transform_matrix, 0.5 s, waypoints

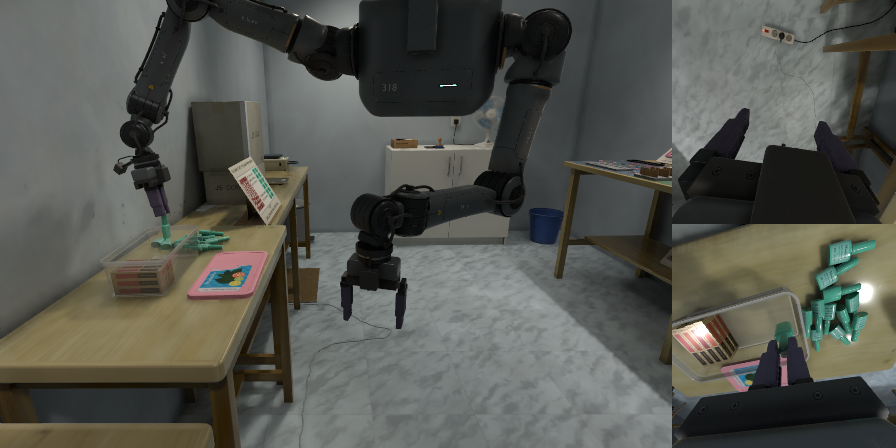R 236 -670 145, -4 16 -99, -96 -28 -1, 14. L 391 -38 14, 0 0 -100, 0 -100 0, 94. Base. Camera 1043 107 408, -91 -30 -29, -31 95 -1
right matrix: 0.279 -0.960 -0.036 0.236 -0.946 -0.281 0.161 -0.670 -0.164 -0.011 -0.986 0.145; gripper: 0.014
left matrix: 1.000 0.000 0.000 0.391 0.000 -1.000 0.000 -0.038 0.000 0.000 -1.000 0.014; gripper: 0.094
base: 0.000 0.000 0.000

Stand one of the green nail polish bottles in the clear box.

right matrix: 0.279 -0.960 -0.033 0.236 -0.947 -0.280 0.158 -0.670 -0.161 -0.012 -0.987 0.093; gripper: 0.013
left matrix: 1.000 0.000 0.000 0.390 0.000 -1.000 0.000 -0.038 0.000 0.000 -1.000 0.014
